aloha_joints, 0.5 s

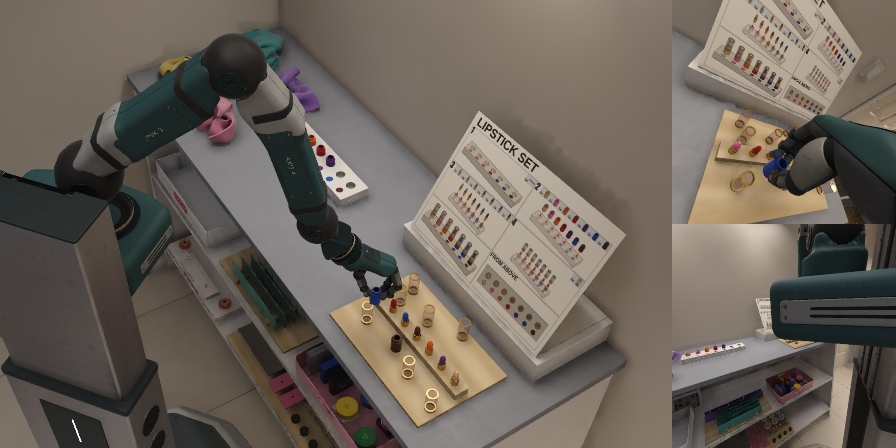R joints 69 44 122 -23 0, 249 -464 121, 0 0 -100, 35 -94 0, 15, tips 15 33 124, 24 63 125, 6 63 125. Torso joints 779. Base. Camera -797 -753 1401, 66 24 -71, 35 -94 1
[1.213, 0.763, 2.124, -0.393, 0.002, 0.16, 0.015, 0.033, 0.124, 0.024, 0.063, 0.125, 0.006, 0.063, 0.125, 0.779, 0.000, 0.000, 0.000]

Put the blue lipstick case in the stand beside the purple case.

[0.957, 0.777, 2.119, -0.402, 0.002, 0.00, 0.017, 0.049, 0.119, 0.022, 0.054, 0.123, 0.005, 0.056, 0.122, 0.779, 0.000, 0.000, 0.000]
